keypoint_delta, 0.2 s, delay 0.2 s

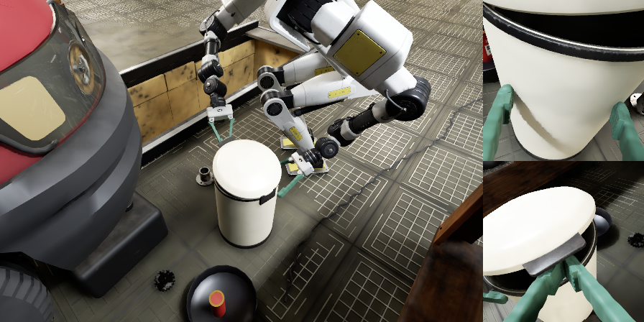R -60 692 778, 19 50 -84, -98 4 -19, 0. L 128 828 712, -83 48 -29, -34 -1 94, 124. Camera 1083, 0 71 71, 100 0 0

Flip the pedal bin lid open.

R527432480509481492509482492 L498500500499500497501500498
